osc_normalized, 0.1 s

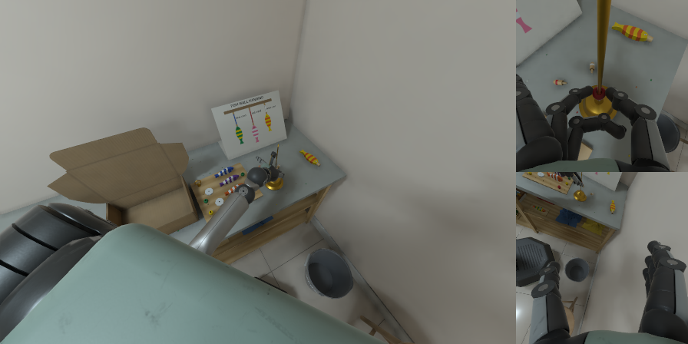R 414 -467 429, 49 58 -65, 87 -35 35, 126, tips 0 -75 145, 23 74 147, 0 74 147, -23 74 147. L 644 154 110, 76 -10 -65, -14 -99 -2, 17, tips 0 14 145, 23 -107 125, 0 -21 147, -23 22 97. Base. Head 23 52. Camera 123 27 768, 57 24 -78, 39 -92 0

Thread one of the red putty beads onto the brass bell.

[-0.002, 0.001, 0.001, 0.000, 0.000, 0.000, -1.00, 0.000, 0.000, 0.000, 0.000, 0.000, 0.000, 0.000, 0.000, 0.000, 0.000, 0.000, 0.000, -0.003, 0.000, -0.063, 0.000, 0.000, 0.000, 0.96, 0.000, 0.000, 0.000, 0.000, 0.000, 0.000, 0.000, 0.000, 0.000, 0.000, 0.000, 0.000, 0.000, 0.000, 0.000, 0.000, 0.000]
